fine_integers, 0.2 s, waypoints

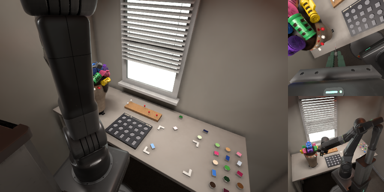R 300 160 279, 26 13 -96, -56 -78 -26, 10. Base. Camera -204 -259 672, 81 18 -56, 26 -96 6
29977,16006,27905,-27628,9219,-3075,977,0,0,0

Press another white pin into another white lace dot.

28880,18844,27993,-28622,7495,-4373,1,20,7,-3
